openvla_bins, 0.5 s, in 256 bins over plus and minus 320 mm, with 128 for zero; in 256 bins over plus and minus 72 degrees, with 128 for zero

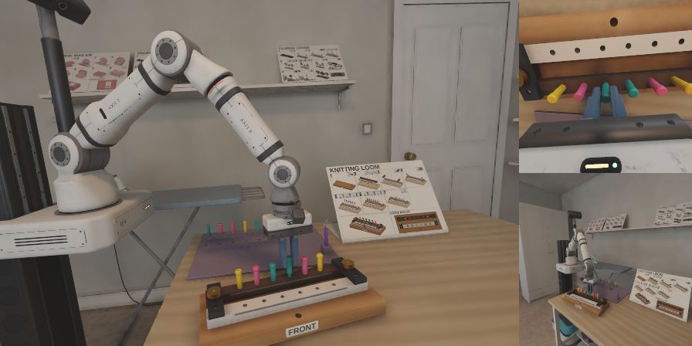R 73 217 583, 7 99 15, -97 10 -24, 14. Base. Camera 406, -6 -99 -15

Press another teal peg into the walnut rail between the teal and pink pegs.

128 133 129 128 128 128 1 128 128 128
